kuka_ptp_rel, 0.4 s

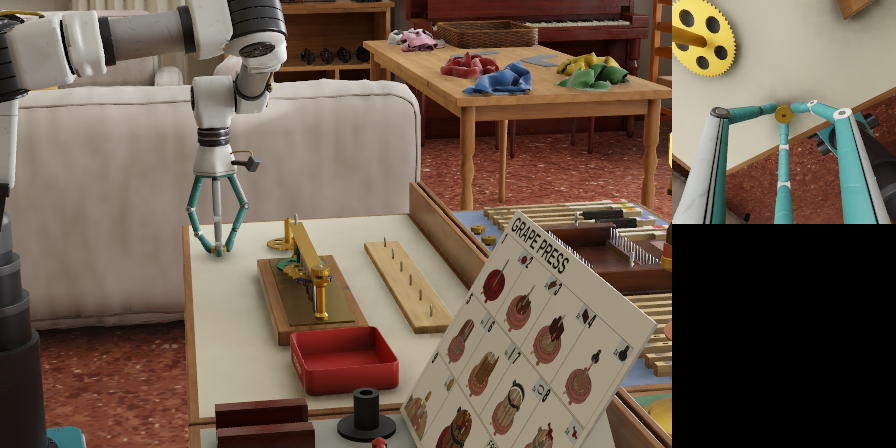R joints 106 9 -119 99 -84 62 66, 429 81 17, 0 0 -100, -94 -35 0, 23, tips 0 -18 199, 15 9 200, -15 9 199. Torso joints 258. Camera 84 -1964 616, 26 93 -26, 96 -28 -2

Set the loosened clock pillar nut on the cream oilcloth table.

GRIP(27.7)
SET_thumb({thumb_x 0.0, thumb_y -6.9, thumb_z 0.9})
SET_index({index_x 8.1, index_y 3.6, index_z 1.5})
SET_middle({middle_x -8.9, middle_y 5.1, middle_z 2.3})
